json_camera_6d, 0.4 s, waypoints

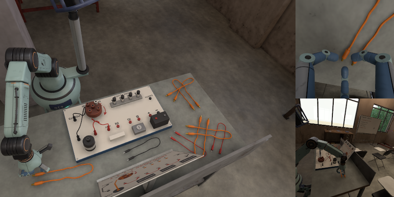R -515 329 938, -10 62 78, 22 78 -59, 32, tips 0 -24 133, 21 12 133, -21 12 132. Base. Camera 1047, 10 -61 -79
{"arm": {"position": [-0.515, 0.329, 0.938], "rotation": [0.971, -0.112, 0.213, 0.219, 0.779, -0.588], "gripper": 0.032, "thumb": [0.000, -0.024, 0.133], "index": [0.021, 0.012, 0.133], "middle": [-0.021, 0.012, 0.132]}, "base": [0.000, 0.000, 0.000]}

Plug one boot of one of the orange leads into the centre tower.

{"arm": {"position": [-0.521, 0.373, 0.971], "rotation": [0.959, -0.147, 0.242, 0.263, 0.776, -0.573], "gripper": 0.033, "thumb": [0.000, -0.024, 0.133], "index": [0.021, 0.012, 0.133], "middle": [-0.020, 0.012, 0.132]}, "base": [0.000, 0.000, 0.000]}
